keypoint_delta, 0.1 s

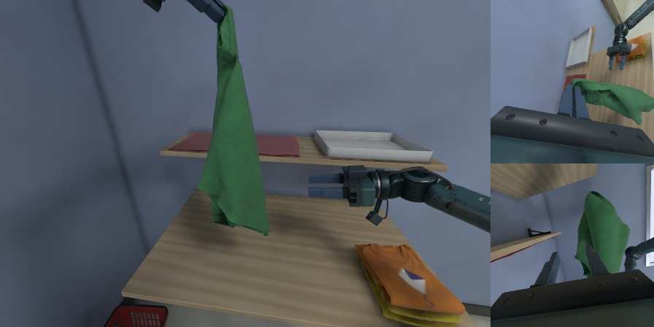R 173 248 419, -94 18 29, -29 3 -96, 49. L -48 -102 380, 68 46 57, -8 82 -56, 3. Base. Head 8 24. Camera 1376, 0 41 91, 100 0 0

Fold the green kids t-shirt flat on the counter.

R497508505495482497497482496 L500500500500496502500503497 B500500500 E500500
